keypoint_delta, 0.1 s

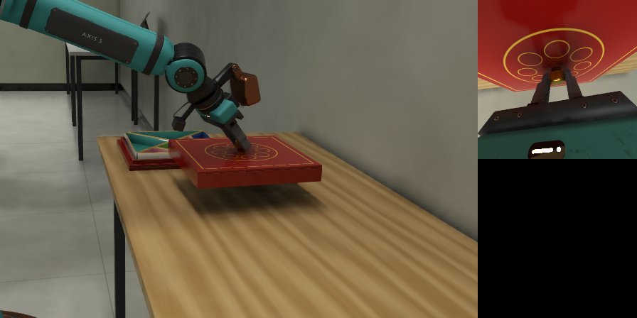R 19 333 1350, 55 77 33, -52 0 86, 29. Camera 458, 1 27 96, 100 -4 0

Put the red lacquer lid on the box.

R455500573486499526516499476
